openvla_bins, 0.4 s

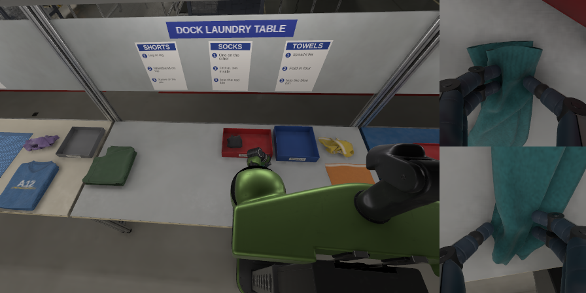R 237 380 1209, 5 55 83, 97 16 -16, 48, tips 0 -34 145, 12 32 146, -12 32 147. L 291 152 1360, 5 55 83, 96 -26 11, 28, tips 0 22 144, 12 -23 145, -12 -23 145. Base. Camera 1248, -5 -55 -83

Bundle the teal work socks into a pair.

130 128 129 128 128 128 97 128 128 128 128 128 128 128 128 128 129 127 127 128 128 128 62 128 131 129 128 127 129 128 128 129 128 128 128
